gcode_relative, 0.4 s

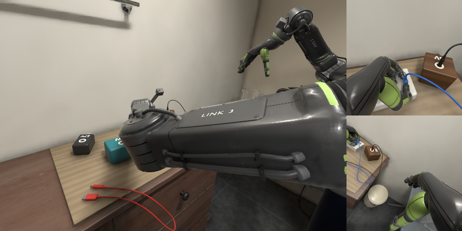R 412 -304 314, 0 0 -100, 100 0 0, 96, tips 15 -12 123, 21 106 124, 4 106 125, -13 107 122, -28 104 102. L 693 26 51, 5 -63 -77, -100 -4 -4, 5, tips 20 -33 106, 19 -60 108, 7 -45 63, -10 -43 56, -22 -41 51. Base. Camera 125 431 378, 67 -64 -38, -67 -74 5

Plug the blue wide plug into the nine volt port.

T1 G91 G1 X1.6 Y-0.2 Z-0.7
T2 G91 G1 X2.3 Y0.3 Z7.1 A-0.3 B-0.4 C0.1 S14.7
T2 M100 (thumb) -0.4 20.7 6.5
T2 M100 (index) -2.8 -20.9 7.1
T2 M100 (middle) 0.0 0.2 3.2
T2 M100 (ring) 0.1 1.3 2.3
T2 M100 (little) -0.4 1.0 1.0
